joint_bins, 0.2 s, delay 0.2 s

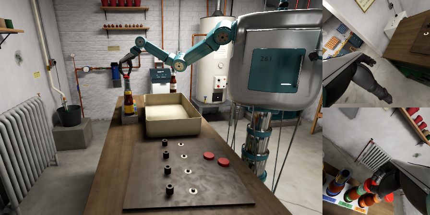R joints -25 48 92 76 34 -84 -6, 49 -822 262, 0 -1 -100, 36 -93 1, 14, tips 15 33 124, 23 61 125, 6 62 125. L joints 64 38 -68 125 38 -97 73, 436 131 260, 0 0 -100, -100 0 0, 96, tips 15 12 123, 21 -106 124, 4 -106 125. Torso joints 474. Base. Camera 1066 -166 453, -87 -35 -34, -37 93 -1

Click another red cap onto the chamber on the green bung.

129 127 127 125 128 131 127 46 128 128 128 128 128 128 128 128 128 128 127 128 128 128 127 128 255 128 128 128 128 128 128 128 128 128 128 128 128 128
